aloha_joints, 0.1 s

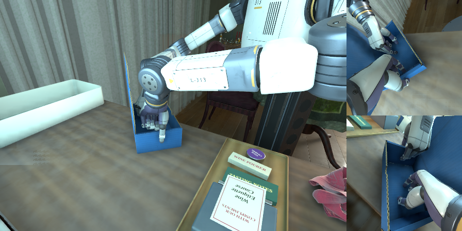R joints 50 30 -71 89 69 -51 -7, 525 -20 747, -12 7 -99, 52 86 0, 19, tips 16 24 124, 15 72 125, 7 44 74, -10 40 66, -21 39 60. L joints 71 37 -91 86 92 -60 -46, 533 126 776, 1 24 -97, 1 97 24, 7, tips 15 -34 123, 15 -68 125, 6 -44 69, -10 -41 61, -21 -40 56. Torso joints 654. Camera 632 576 1099, -26 -84 -47, -96 29 2
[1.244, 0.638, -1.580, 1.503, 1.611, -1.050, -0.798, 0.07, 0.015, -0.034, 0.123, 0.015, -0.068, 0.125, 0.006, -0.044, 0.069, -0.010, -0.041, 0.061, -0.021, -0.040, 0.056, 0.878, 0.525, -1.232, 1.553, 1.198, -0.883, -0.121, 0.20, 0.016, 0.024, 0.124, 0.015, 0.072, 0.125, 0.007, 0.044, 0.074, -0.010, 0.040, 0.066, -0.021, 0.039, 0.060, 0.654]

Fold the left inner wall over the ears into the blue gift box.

[1.246, 0.642, -1.575, 1.498, 1.620, -1.059, -0.808, 0.00, 0.017, -0.047, 0.119, 0.018, -0.049, 0.119, 0.006, -0.044, 0.068, -0.010, -0.041, 0.061, -0.021, -0.040, 0.055, 0.857, 0.520, -1.240, 1.524, 1.207, -0.863, -0.152, 0.26, 0.013, 0.019, 0.125, 0.015, 0.074, 0.126, 0.007, 0.044, 0.074, -0.010, 0.040, 0.066, -0.021, 0.039, 0.060, 0.653]
